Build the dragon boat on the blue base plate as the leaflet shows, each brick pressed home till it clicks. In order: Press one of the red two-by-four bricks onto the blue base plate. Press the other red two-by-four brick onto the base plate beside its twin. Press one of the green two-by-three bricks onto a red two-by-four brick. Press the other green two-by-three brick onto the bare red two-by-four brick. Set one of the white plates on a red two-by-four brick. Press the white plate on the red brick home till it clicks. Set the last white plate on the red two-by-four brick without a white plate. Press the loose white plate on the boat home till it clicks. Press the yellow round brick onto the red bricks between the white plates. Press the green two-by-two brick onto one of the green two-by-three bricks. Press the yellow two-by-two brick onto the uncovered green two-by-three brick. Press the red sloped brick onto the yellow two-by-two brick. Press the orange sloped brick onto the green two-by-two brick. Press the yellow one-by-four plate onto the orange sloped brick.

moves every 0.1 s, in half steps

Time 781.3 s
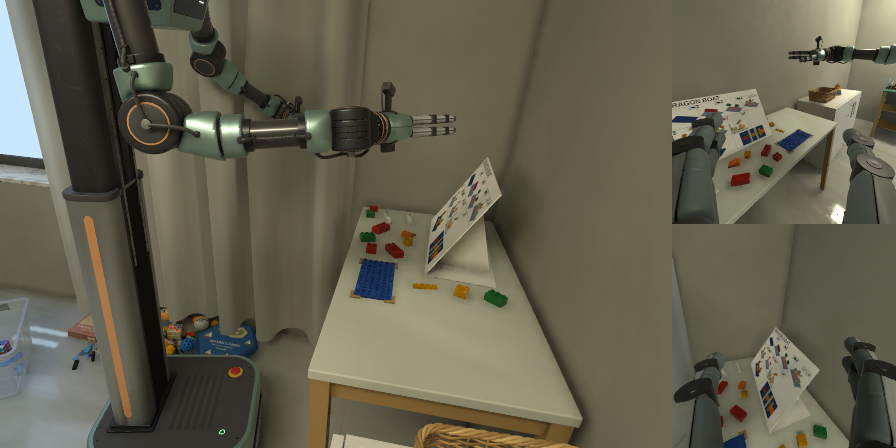C524 R546536466564507577576480438126t500425646i512574647m488574647e429532416 L486562581556507418417508444126t500575645i512426647m488426647e397512596

R497498498 L498498499
hold
hold
hold
hold
hold
hold
hold
hold
hold
R498498499
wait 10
R487508498493498500500t500507500i500493500m500493500 L513498492506492492500t500492500i500508500m500508500
R472520498484496498500t500512500i500488500m500488500 L531500488512484484500t500488500i500512500m500512500
R461532497477494498500t500511500i500489500m500489500 L549500483518476478500t500489500i500511500m500511500
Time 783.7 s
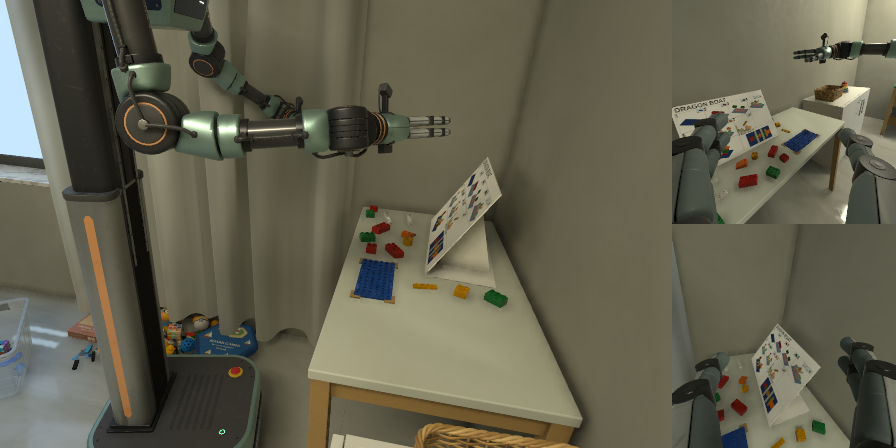C524 R543538466563511577577477440117t500432646i512566647m488566647e427533415 L490562580561507421421514440117t500568646i512434647m488434647e396512595

R455538495473492500500t500509499i500490499m500490499 L562502482523468475500t500491500i500511500m500511500
R450546494467490501500t500507500i500489500m500489500 L566502483527462475500t500493500i500511500m500511500
R447550492466490500500t500506500i500489500m500489500 L564500486529458476500t500494500i500511500m500511500
R443552487463490501500t500506500i500488500m500488500 L557500492531458480500t500494500i500511500m500511500
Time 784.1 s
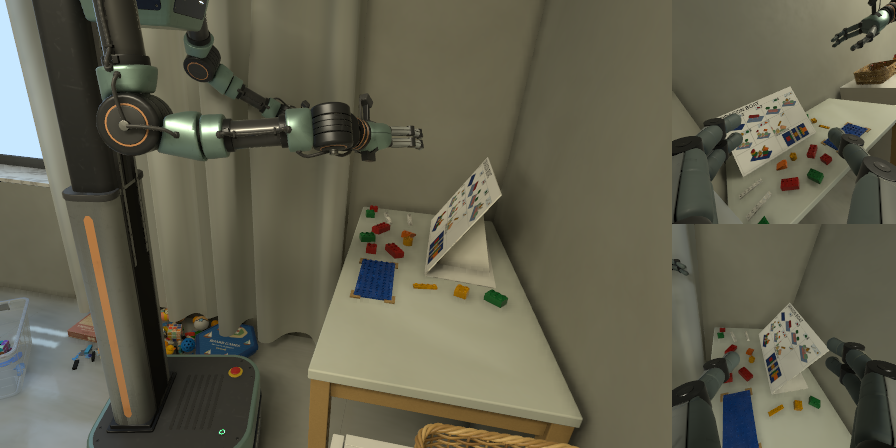C524 R533548465558529576580464452093t500442646i512553647m488553647e420533414 L504563577580507441443539428093t500558646i512447647m488447647e393516590

R444550482463490503500t500507500i500489500m500489500 L551502497532458486500t500494500i500511500m500511500
R443550479463490503500t500507500i500489500m500489500 L543502501533456492500t500493500i500511500m500511500
R444550475462492505500t500508500i500495500m500495500 L535504503534456497500t500492500i500504500m500504500
R444546468462492505500t500509500i500496500m500496500 L524506505535458505500t500491500i500504500m500504500
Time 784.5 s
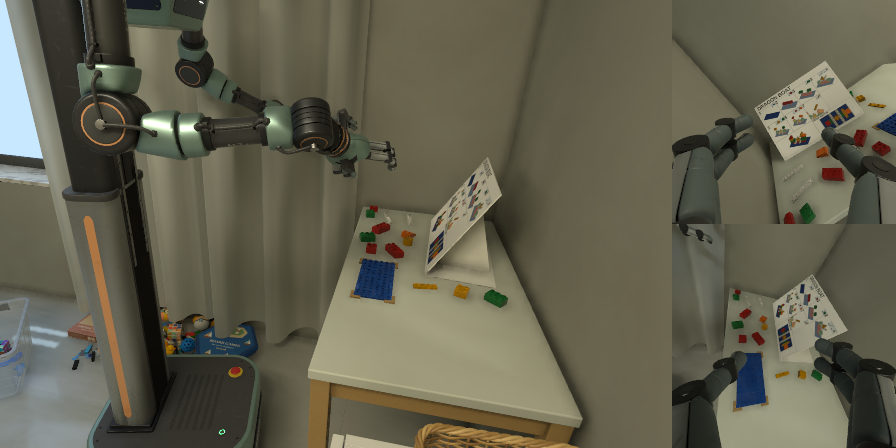C524 R522560461552550569584455469073t500451646i512541647m488541647e412533413 L514564578595511470470560426074t500550646i512459647m488459647e389520583

R448540466463492503500t500509500 L515508506534462512500t500491500
R461528472473496503500t500502500i500494500m500494500 L503508502525472513500t500500499i500504500m500504500
R474516481483498503500t500501500i500499500m500499500 L497506500515482510500t500491499i500511499m500511499
R482510487488498504500t500505499i500496499m500496499 L493508500510488510500t500499500i500501500m500501500
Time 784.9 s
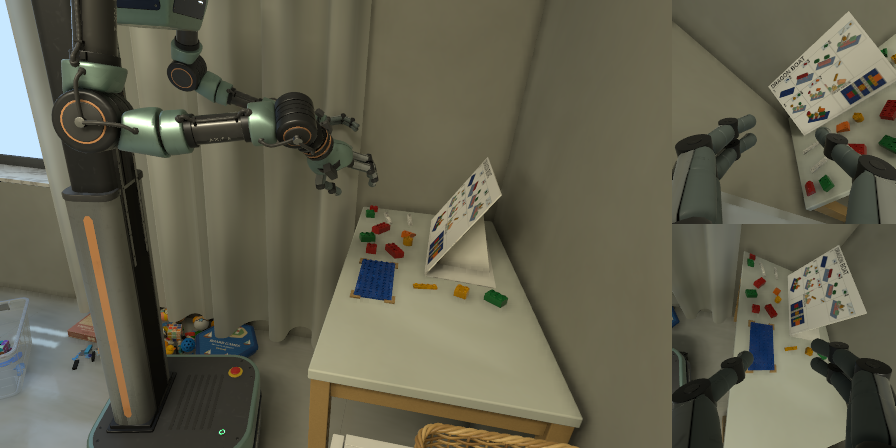C524 R513567455549564559586452481063t500457646i512537647m488537647e406532412 L516566580597522494479571433062t500543645i512463647m488463647e386522577

R482510487489498502500t500503500i500502500m500502500 L494506501510490510500t500488499i500505499m500505499
R482508487489498502500t500502500 L496502502510490507500t500501500i500495500m500495500
R482510484489498502500 L496500502510490507500
R476512478483498503500 L487506498514488515500t500504500
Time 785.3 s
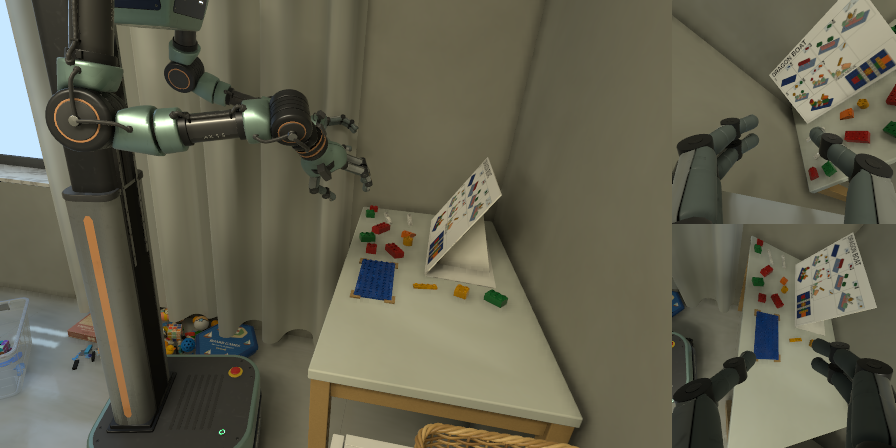C524 R510569453547569555587452486061t500460646i512538647m488538647e404532411 L515567580596527502480574436056t500537645i512464646m488464646e384523574

R461520465473498503500 L474516491521484529500
R450522452467498506500 L458522483524484542500
R446522445464498506500 L446522476524488546500
R447516443464498506500 L436520469519494550500
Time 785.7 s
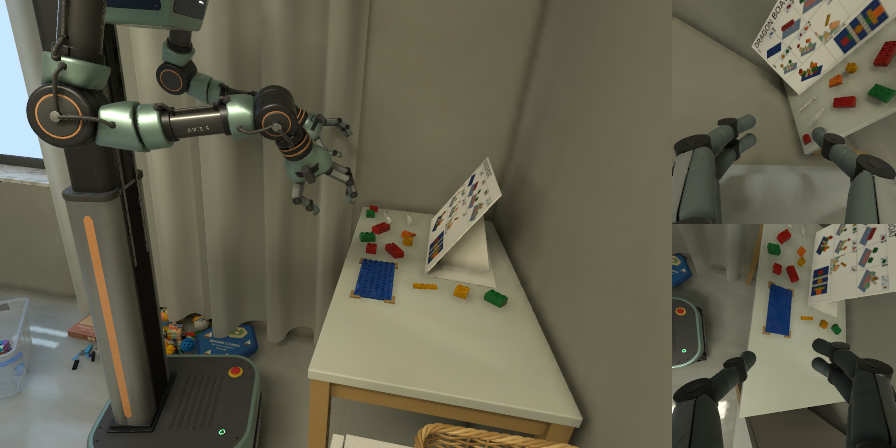C524 R501574443543582538589454498062t500460646i512539647m488539647e397531410 L508572578585550519466577446062t500540645i512461646m488461647e381525567

R448512441463498508500 L427518461516500553500
R450506440463500508500 L422514454512506555500
R452500439464502506500 L417508451508512555500
R456498442467502506500 L415502447503518551500
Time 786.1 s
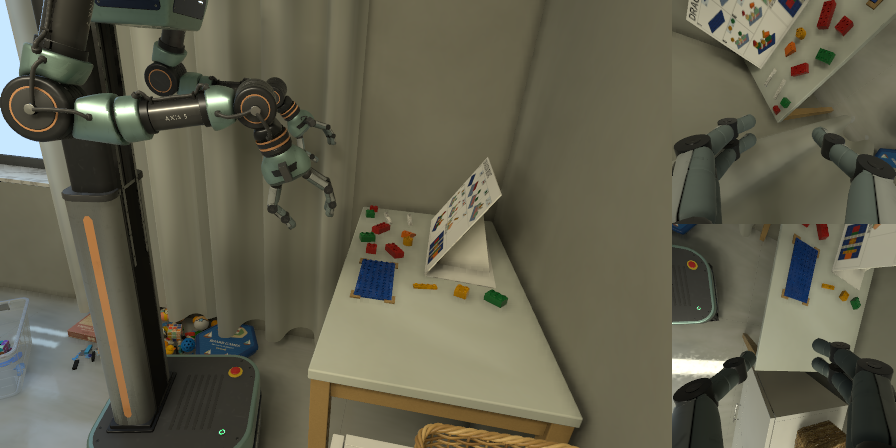C524 R490576430539591515591459510062t500460646i512539647m488539647e389528409 L491576569561577522437563455062t500540645i512461646m488461647e376526558

R458494445469502505500 L415496444500522549500
R465492453474502506500 L422492447497522542500
R471492462479504505500 L437490458496520534500
R480492473485502504500 L458492473497514522500
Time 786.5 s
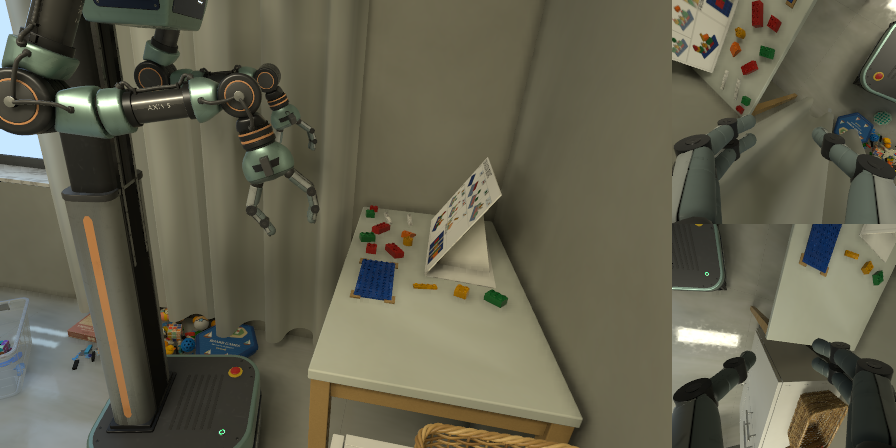C524 R483575419536593497592465516062t500460646i512539647m488539647e384526408 L474575558538592513415540466062t500540645i512461646m488461647e373526551

R491496489492502501500 L481496489497508510500
L497498498499502504500
L502500501
hold
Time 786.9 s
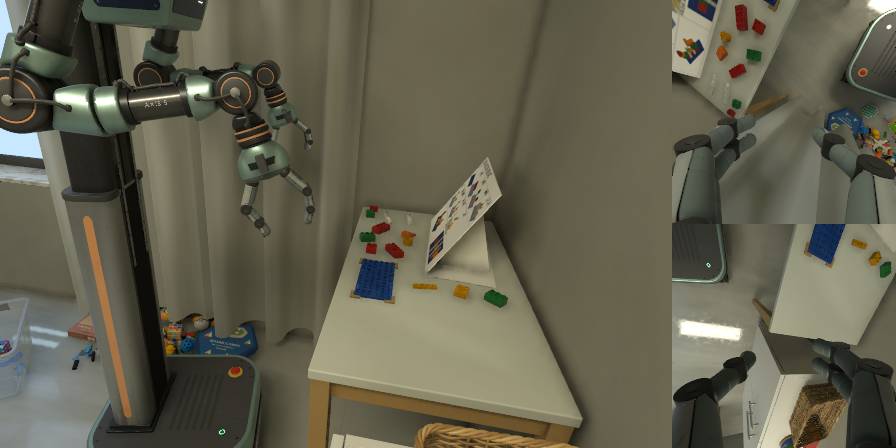C524 R482574417535593493593467516062t500460646i512539647m488539647e383526409 L472574556534594511412535468062t500540645i512461646m488461647e373526550

hold
B501497497
B505487486
B511473471
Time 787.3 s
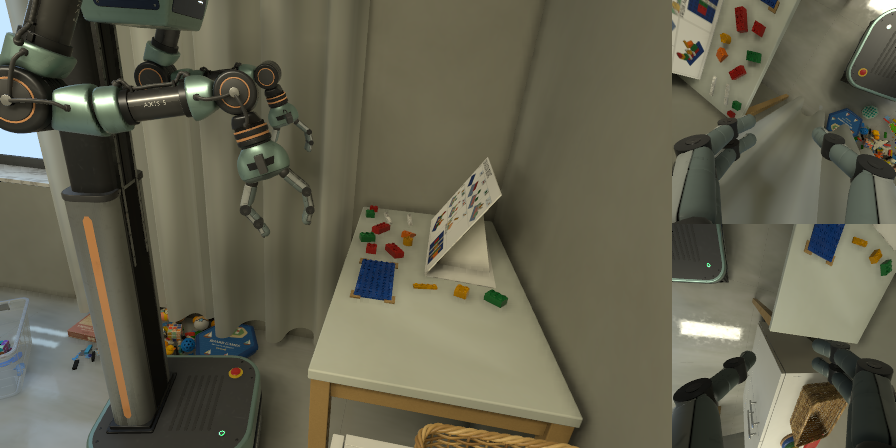C524 R481574415535593492593466515062t500460646i512539647m488539647e383526408 L474574554534593510412535469062t500540645i512461646m488461647e375526549

B516458457
B518450449
B519446445
B517450448
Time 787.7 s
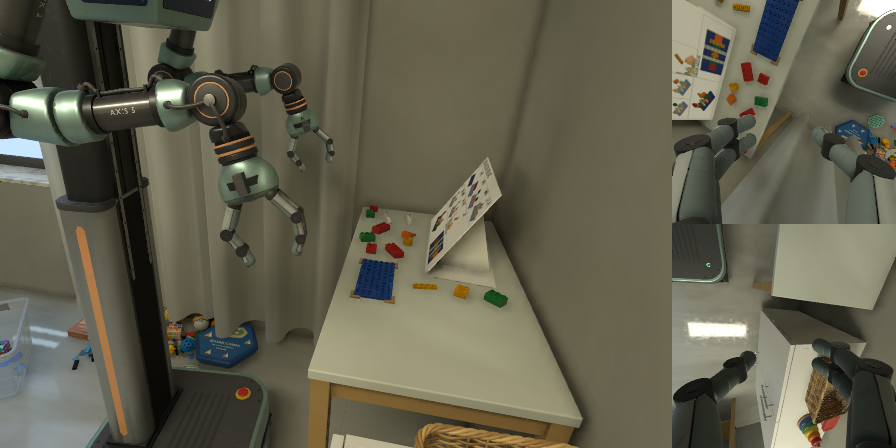C524 R480575383533594488594467502062t500460646i512539647m488539647e381526390 L492574521535594506408535482062t500540645i512461646m488461647e393526530

R495496504 B514460458
B510473471
B504489487
hold
